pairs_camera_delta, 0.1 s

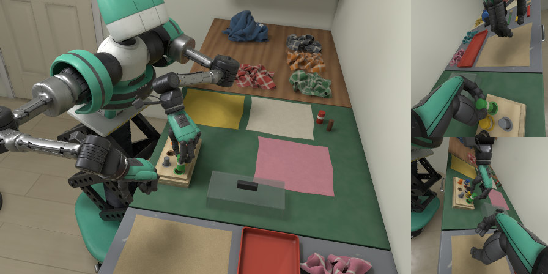R -167 139 905, -4 79 61, 70 -41 58, 33, tips 15 23 125, 23 71 126, 6 71 125, -10 40 66, -21 39 59. L -74 60 1095, -5 80 60, -58 -51 63, 18, tips 14 -28 124, 23 -60 125, 6 -62 125, -10 -43 56, -22 -42 51. Base. Camera 1643, 5 -79 -60

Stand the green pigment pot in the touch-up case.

R: position x=+0 y=+0 z=+0 grip=+1 thumb thumb_x=+0 thumb_y=+0 thumb_z=+0 index index_x=+0 index_y=+0 index_z=+0 middle middle_x=+0 middle_y=+0 middle_z=+0 ring ring_x=+0 ring_y=+0 ring_z=+0 little little_x=+0 little_y=+1 little_z=-1 | L: position x=-1 y=+2 z=+2 grip=-15 thumb thumb_x=+1 thumb_y=-9 thumb_z=-2 index index_x=-1 index_y=+4 index_z=-1 middle middle_x=+0 middle_y=+5 middle_z=-2 ring ring_x=+0 ring_y=+0 ring_z=+0 little little_x=+1 little_y=+1 little_z=+1 | base forward=+0 left=+0 turn_left=+0.0
